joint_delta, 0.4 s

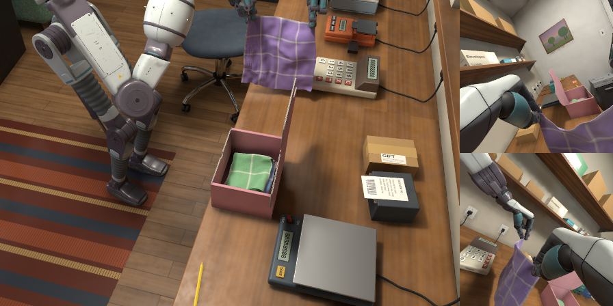R joints 53 8 -60 135 -35 -109 47, 558 77 1042, 52 -7 -85, 84 -9 53, 0, tips 20 53 154, 24 71 156, 9 56 79. L joints 120 57 -114 100 -9 21 99, 751 128 1044, 16 -52 -84, -44 72 -54, 0, tips 19 -53 153, 28 -69 156, 9 -56 78. Torso joints 477. Base. Camera 1004 -1024 1743, -28 60 -75, 91 42 0

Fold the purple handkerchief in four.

R505488495489493493501500t503519493i504480493m500499501 L496488506476503538496500t504483494i501522492m500500500 B500500500
